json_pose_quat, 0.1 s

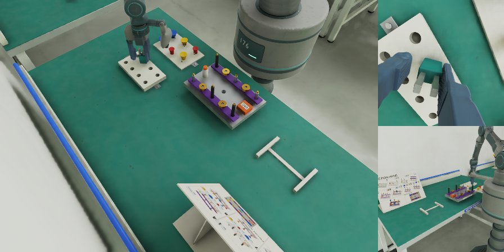R 508 -261 867, 1 0 -100, -71 71 -1, 45. Base. Camera 872 547 1652, -31 -45 -84, -79 61 -3
{"arm": {"position": [0.508, -0.261, 0.867], "rotation": [0.003, -0.382, 0.924, -0.002], "gripper": 0.045}, "base": [0.000, 0.000, 0.000]}

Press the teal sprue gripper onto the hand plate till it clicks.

{"arm": {"position": [0.509, -0.261, 0.867], "rotation": [0.003, -0.382, 0.924, -0.001], "gripper": 0.005}}
